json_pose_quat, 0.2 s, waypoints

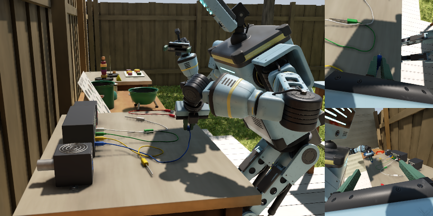R 325 -340 1157, 35 93 -7, 93 -35 6, 110. L 401 238 924, -4 -61 -79, -100 7 1, 12. Base. Camera 688 1341 1281, -17 -96 -25, -99 17 0
{"right": {"position": [0.325, -0.340, 1.157], "rotation": [0.370, -0.589, -0.434, -0.573], "gripper": 0.110}, "left": {"position": [0.401, 0.238, 0.924], "rotation": [0.237, 0.648, -0.690, 0.218], "gripper": 0.012}, "base": [0.000, 0.000, 0.000]}

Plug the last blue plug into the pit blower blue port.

{"left": {"position": [0.427, 0.255, 0.938], "rotation": [0.222, 0.695, -0.643, 0.234], "gripper": 0.000}}
